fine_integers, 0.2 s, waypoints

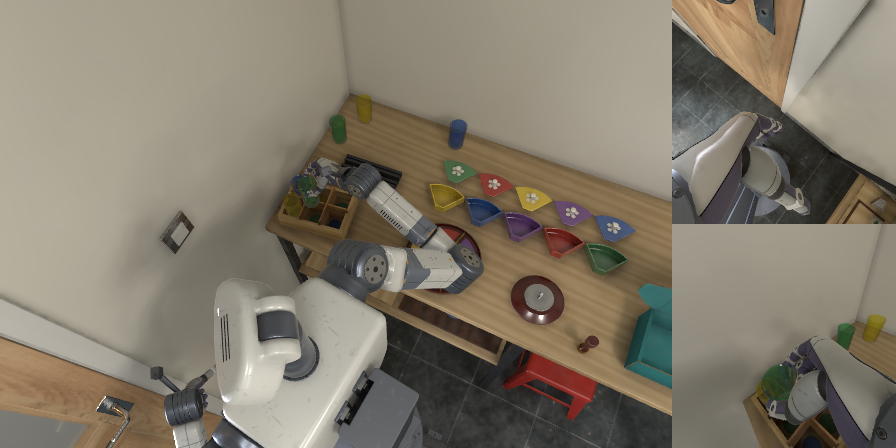R 397 -452 219, 53 47 -71, 67 -74 1, 31, tips 15 15 124, 15 79 125, 7 45 63, -10 43 56, -22 42 51. L 356 129 96, 12 -71 -70, -34 -69 64, 96, tips 15 12 123, 21 -106 124, 4 -106 125, -13 -107 122, -28 -104 102. Base. Camera -182 72 1430, 32 -33 -89, -84 -53 -10
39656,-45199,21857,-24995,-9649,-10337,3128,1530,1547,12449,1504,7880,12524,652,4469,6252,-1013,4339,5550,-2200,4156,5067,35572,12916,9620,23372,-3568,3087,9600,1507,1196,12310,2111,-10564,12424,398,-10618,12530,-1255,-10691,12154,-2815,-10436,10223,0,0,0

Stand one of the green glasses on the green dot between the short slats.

39727,-44602,21507,-24867,-9717,-10276,1588,1758,3055,12245,1690,6412,12339,654,4475,6248,-1026,4368,5527,-2165,4153,5069,35543,12891,9633,23371,-3570,3091,9600,1505,1196,12310,2112,-10563,12425,398,-10617,12531,-1257,-10692,12153,-2816,-10435,10223,-4,-2,-1
